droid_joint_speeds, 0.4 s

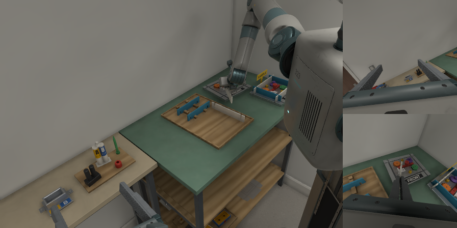R joints 36 102 -105 127 11 -78 -20, 152 -748 113, 0 -76 -64, -100 0 0, 5. L joints 29 36 2 114 -90 62 -44, 651 225 469, 57 -82 -7, -79 -53 -30, 128. Torso joints 881. Base. Camera 473 556 901, 1 -81 -59, -99 6 -9

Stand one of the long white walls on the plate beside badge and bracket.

[0.11, -0.02, 0.17, -0.31, 0.75, -0.01, 0.01, 1.00, 0.00, 0.00, 0.00, 0.00, 0.00, 0.00, 0.00, 0.00, 0.000, 0.000, 0.000, 0.000]
